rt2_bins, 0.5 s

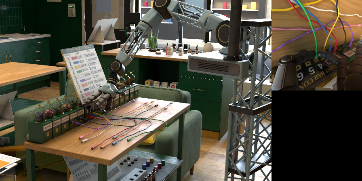R 656 369 920, -6 52 -85, -25 82 52, 3, tips 0 -15 158, 30 123 158, 0 12 161, -30 126 155. Base. Camera -1015 1937 1569, 65 -73 -22, -74 -67 2

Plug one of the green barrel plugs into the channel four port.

0 131 129 128 128 128 128 255 128 128 128 128 128 128 128 128 128 128 128 128 128 128 128
